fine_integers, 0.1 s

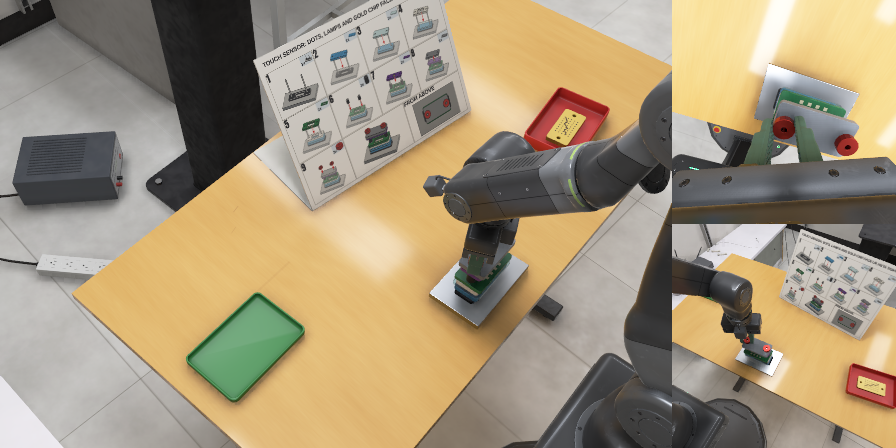R 400 -76 895, 0 0 -100, 40 -92 0, 23. Base. Camera 133 565 1863, 40 -45 -80, -75 -66 0
40043,-7625,89523,-30712,-6464,-1,2333,0,0,0

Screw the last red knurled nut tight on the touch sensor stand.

40014,-7671,89498,-30709,-6479,9,3833,-14,5,-3
